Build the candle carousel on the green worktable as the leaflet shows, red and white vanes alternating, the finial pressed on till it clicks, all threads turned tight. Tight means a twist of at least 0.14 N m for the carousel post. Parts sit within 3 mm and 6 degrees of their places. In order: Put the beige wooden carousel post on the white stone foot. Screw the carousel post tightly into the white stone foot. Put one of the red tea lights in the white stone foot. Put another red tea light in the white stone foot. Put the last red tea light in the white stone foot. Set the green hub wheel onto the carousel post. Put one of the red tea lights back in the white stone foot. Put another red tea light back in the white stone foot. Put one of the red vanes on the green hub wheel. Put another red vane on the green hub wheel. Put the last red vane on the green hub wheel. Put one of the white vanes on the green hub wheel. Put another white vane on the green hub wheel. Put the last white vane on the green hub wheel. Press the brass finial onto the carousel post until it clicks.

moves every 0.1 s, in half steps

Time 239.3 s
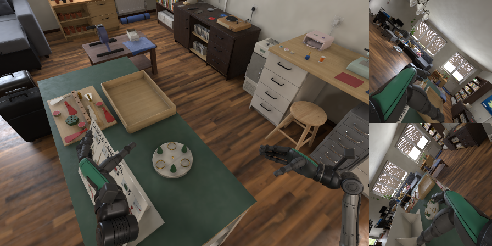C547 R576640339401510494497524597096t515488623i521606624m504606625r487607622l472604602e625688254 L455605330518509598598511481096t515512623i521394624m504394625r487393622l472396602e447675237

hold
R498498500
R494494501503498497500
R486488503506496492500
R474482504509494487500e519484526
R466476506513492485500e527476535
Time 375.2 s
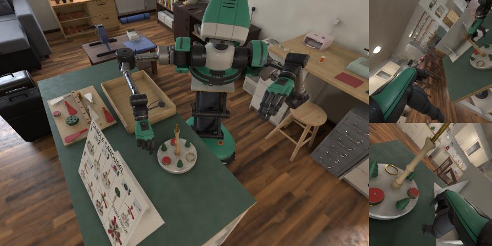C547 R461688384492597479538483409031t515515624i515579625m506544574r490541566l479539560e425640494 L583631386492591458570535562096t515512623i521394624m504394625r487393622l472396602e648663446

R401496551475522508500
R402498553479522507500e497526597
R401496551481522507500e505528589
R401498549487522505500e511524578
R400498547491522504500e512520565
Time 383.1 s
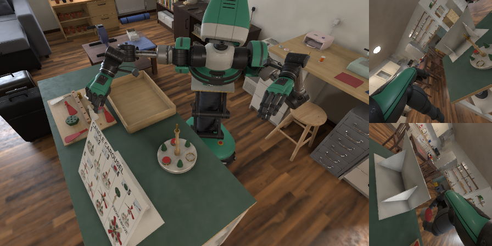C547 R418642398465592480487474404020t515522624i515570625m506545562r490542556l478542551e423640507 L583631386492591458570535562096t515512623i521394624m504394625r487393622l472396602e647663446

R601508442500484498500
R601520441500484498500
R600530437501484498500e510482440
R599534435501484498500e514480437
R597534431500484498500t500511498r500501500e517484434
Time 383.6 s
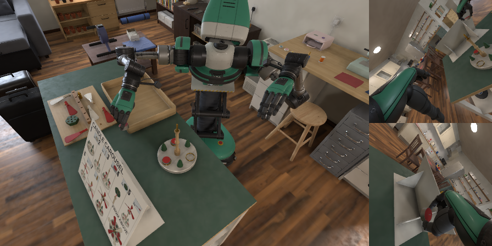C547 R445649381470593476501476403020t515522624i515570625m506545562r490542556l478542551e426635491 L583631386492590458570535562096t515512623i521394624m504394625r487393622l472396602e648662446

R597536431500484498500e525484426
R598534431502486500500
R601530432502486501500
R605534440505486503500
R606534443505488503500
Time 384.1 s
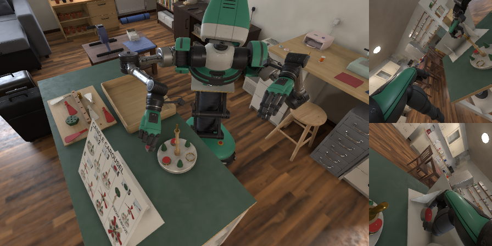C547 R473659363473593476514480403020t514522624i515570625m506545562r490543556l478542551e436632470 L583631386492591458570535562096t515512623i521394624m504394625r487393622l472396602e647663446

R607536449505490505500e560494424
R608540455508490506500e567492428
R606544464508488508500e568500434
R603550475508488508500e565506445
R588556499508488508500e548512462
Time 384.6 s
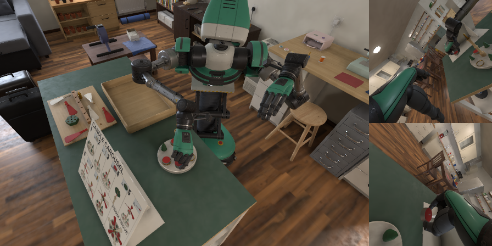C547 R502671353469593481525489404020t514522624i515570625m506545562r490543556l478542551e454632451 L583631386492591458570535562096t515512623i521394624m504394625r487393622l472396602e647663446

R570556524506488509500e528510479
R548558554507488511500
R531558577507488511500
R517556586506490507500
R506552583508492506500
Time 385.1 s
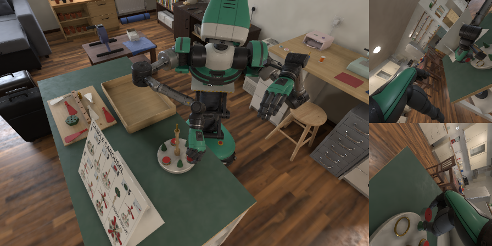C547 R512687371463591483536497407020t514522624i515570625m506545562r490543556l478542551e453635450 L583631386492591458570535562096t515512623i521394624m504394625r487393622l472396602e647663446

R501544565505494505500e479506515
R501534547503496503500
R500524527
R498516511502500501500
hold
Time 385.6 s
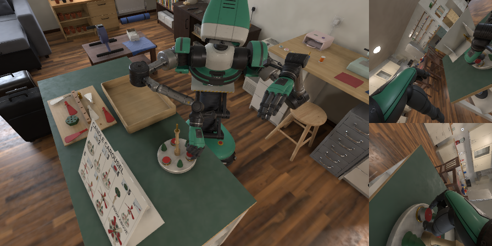C547 R512694379461591484538500407020t514522624i515570625m506545562r490543556l478542551e450637453 L583631386492591458570535562096t515512623i521394624m504394625r487393622l472396602e647663446

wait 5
R500498500
hold
hold
hold
hold
R500500500502500500500
R500502502
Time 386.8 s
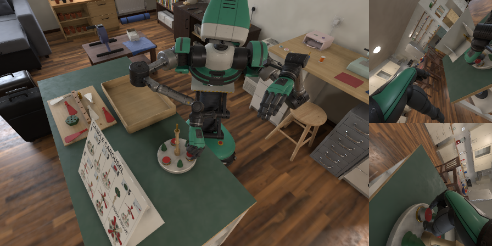C547 R512694379461591485538501407020t514522624i515570625m506545562r490543556l478542551e450637453 L583631386492591458570535562096t515512623i521394624m504394625r487393622l472396602e647663446

R500504502
R500506500501500498500
R500508500
R500510500
R502510500
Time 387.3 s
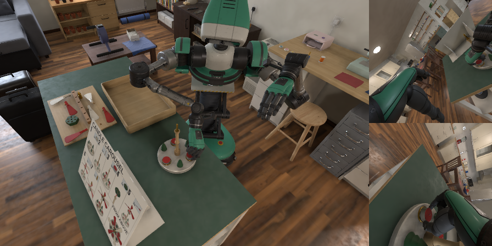C547 R512696379462591486538502407020t514522624i515570625m506545562r490543556l478542551e450638453 L583631386492591458570535562096t515512623i521394624m504394625r487393622l472396602e647663446

R502508500
R500506502
hold
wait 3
R500502500
hold
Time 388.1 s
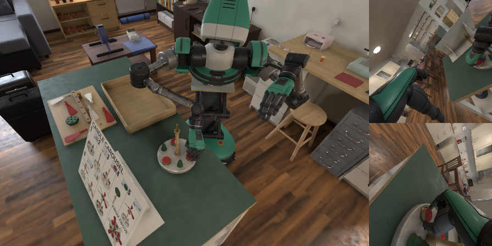C547 R512698379462591486538501407020t514522624i515570625m506545562r490543556l478542551e450639453 L583631386492591458570535562096t515512623i521394624m504394625r487393622l472396602e647663446

hold
R498502500t501509498i501492498
Rt500503500i500497500
Rt500499500i500501500
Rt500499500i500501500
Rt500498500i500502500
R500500500t500498500i500502500
Rt500495500i500506500m500499502r500499501l500499501
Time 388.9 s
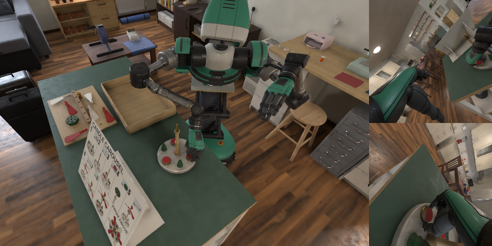C547 R512698379462591486538502407024t514520624i514573625m506545562r490543556l478542551e450639453 L583631386492591458570535562096t515512623i521394624m504394625r487393622l472396602e647663446

Rt501495500m500499506r500500503l500500503
Ri501504500m500499508r500499504l500499503
Rt501499500m500499507l501497504
Rm500500505r500497504l501498504
Rm500500503r500498504l501499503
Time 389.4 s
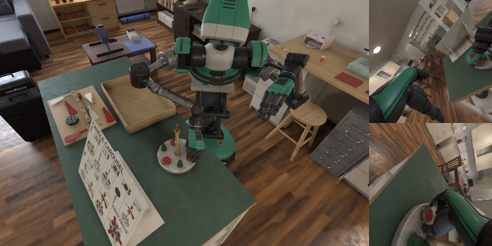C547 R512698379462591486538502407030t515515624i515579625m506543572r490541561l478539556e450639453 L583631386492591458570535562096t515512623i521394624m504394625r487393622l472396602e647663446

Rr500498503
Rm500500501r500500502l500500502
Rr500500502
R500498500t500497500i500503500
R500490498t501491500i500508500r500501501
R500478492t501489500i500510500
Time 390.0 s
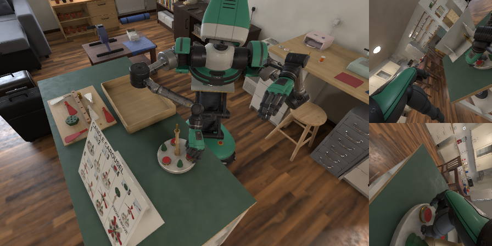C547 R512697379462591486538502408039t515510625i515584626m506543574r490540566l478539559e450639453 L583631386492591458570535562096t515512623i521394624m504394625r487393622l472396602e647663446

R500464475497502497500t500492500
R500454459494504493500i500504500
R499442436494504491500e516480490
R495434421491506488500e525478484
R488430416488506484500
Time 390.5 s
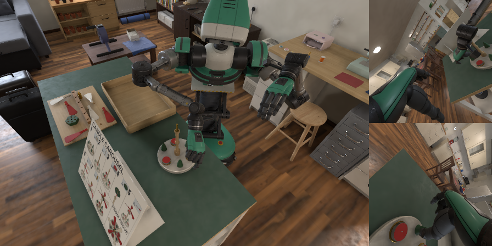C547 R512682363469593482534493406048t515504624i515590626m506543574r490540566l478539559e454635450 L583631386492591458570535562096t515512623i521394624m504394625r487393622l472396602e647663446

R475430424488506484500
R455430443486508485500
R435434469484508483500
R413440496482508486500
R398444521482508486500e431494564
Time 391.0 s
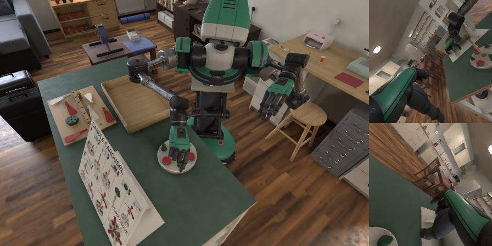C547 R495665353480594471525476406048t515504624i515590626m506543574r490540566l478539559e448633455 L583631386492591458570535562096t515512623i521394624m504394625r487393622l472396602e647663446

R392452537485510487500
R390458547487510491500
R392466555490510494500
R395464558491512496500
R396464564496514499500
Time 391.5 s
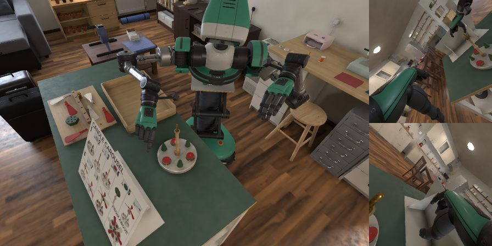C547 R466654367483591462513464408048t515504624i515590626m506543574r490540566l478539559e431635478 L583631386492591458570535562096t515512623i521394624m504394625r487393622l472396602e648663446

R400464570498514500500
R402462571500516502500
R404462571503518503500
R404464571503516503500
R402464569502516501500
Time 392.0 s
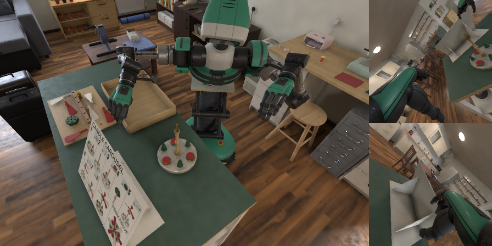C547 R439644387476590465500463407048t515504624i515590626m506543574r490540566l478539559e424638499 L583631386492591458570535562096t515512623i521394624m504394625r487393622l472396602e648663446

R399466568500516502500
R398474564501518504500
R399492558505518503500e497516546
R400510555507518502500e499518539
R403532550509518502500e499518539
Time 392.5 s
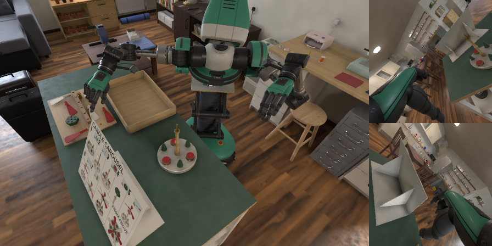C547 R411641403468591472485466407048t515504624i515590626m506543574r490540566l478539559e423642514 L583631386492591458570535562096t515512623i521394624m504394625r487393622l472396602e647663446

R407548549511518502500e501516539
R409562549513518501500e504514534
R412572546515518501500e505512528
R414578544516518498500e503508522
R412578544516520498500e502506516
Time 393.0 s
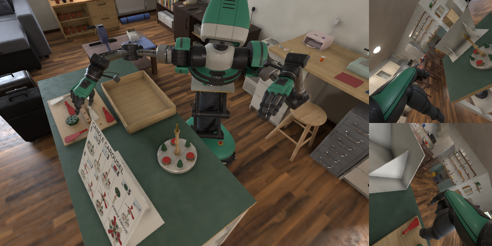C547 R386660417466593490469478407048t515504624i515590626m506543574r490540566l478539559e425646522 L583631386492591458570535562096t515512623i521394624m504394625r487393622l472396602e647663446

R410576546516520498500
R412576546516518496500
R412578546515518494500
R414576544516518496500
R421572540514516497500
